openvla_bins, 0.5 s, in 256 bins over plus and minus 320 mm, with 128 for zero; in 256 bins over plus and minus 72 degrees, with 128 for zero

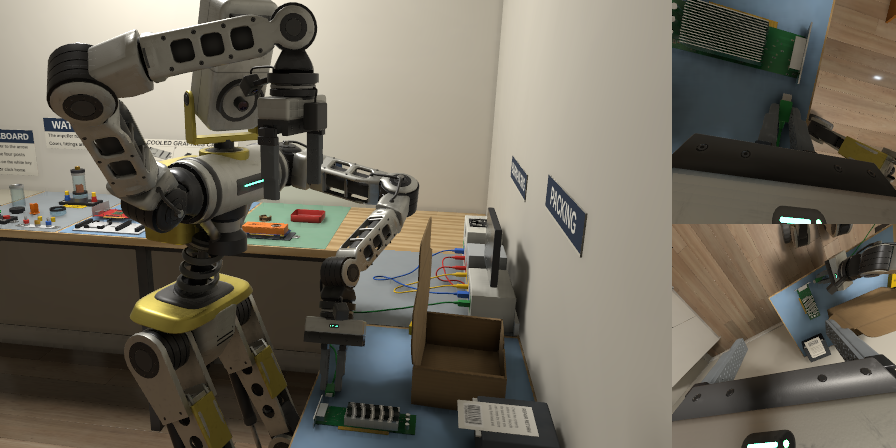R -59 -59 834, -1 96 27, 44 -24 87, 110. L -9 298 1094, -8 98 -18, -99 -5 16, 16. Base. Camera 596, 1 -96 -27

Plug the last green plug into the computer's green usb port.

128 128 128 128 128 128 255 136 97 137 128 119 125 0 128 128 128
